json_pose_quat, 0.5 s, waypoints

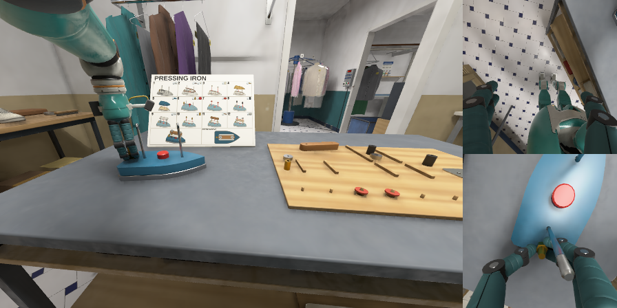R 614 -205 55, 0 -4 -100, -92 40 -2, 11, tips 0 -14 145, 12 13 146, -12 14 146. L 338 155 308, 0 0 -100, 0 -100 0, 126, tips 0 75 145, 12 -74 147, -12 -74 147. Base. Head -52 23. Camera 165 -73 211, 57 -72 -39, -78 -62 0
{"right": {"position": [0.614, -0.205, 0.055], "rotation": [0.009, 0.548, -0.836, 0.016], "gripper": 0.011, "thumb": [0.000, -0.014, 0.145], "index": [0.012, 0.013, 0.146], "middle": [-0.012, 0.014, 0.146]}, "left": {"position": [0.338, 0.155, 0.308], "rotation": [0.002, 1.000, 0.000, -0.001], "gripper": 0.126, "thumb": [0.000, 0.075, 0.145], "index": [0.012, -0.074, 0.147], "middle": [-0.012, -0.074, 0.147]}, "base": [0.000, 0.000, 0.000], "head": [-0.901, 0.401]}

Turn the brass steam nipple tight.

{"right": {"position": [0.612, -0.206, 0.055], "rotation": [-0.002, 0.051, -0.998, 0.021], "gripper": 0.000, "thumb": [0.000, -0.007, 0.142], "index": [0.012, 0.008, 0.145], "middle": [-0.012, 0.009, 0.144]}, "head": [-0.899, 0.400]}
